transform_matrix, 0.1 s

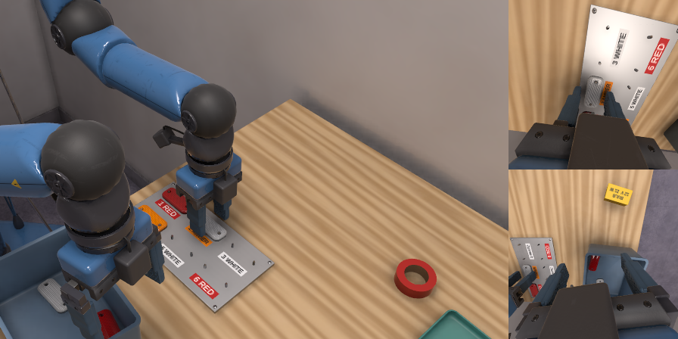R 624 -132 149, 7 1 -100, 0 -100 -1, 94. L 565 115 30, 0 0 -100, -18 -98 0, 42. Camera 945 -380 743, -38 62 -69, 83 56 5
right matrix: 0.998 -0.001 0.070 0.624 -0.001 -1.000 0.010 -0.132 0.070 -0.010 -0.998 0.149; gripper: 0.094
left matrix: 0.984 -0.181 -0.001 0.565 -0.181 -0.984 -0.001 0.115 0.000 0.001 -1.000 0.030; gripper: 0.042

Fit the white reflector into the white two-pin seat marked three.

right matrix: 0.998 -0.001 0.070 0.624 -0.002 -1.000 0.010 -0.132 0.070 -0.010 -0.998 0.148
left matrix: 0.984 -0.181 0.000 0.565 -0.181 -0.984 -0.001 0.115 0.001 0.001 -1.000 0.022
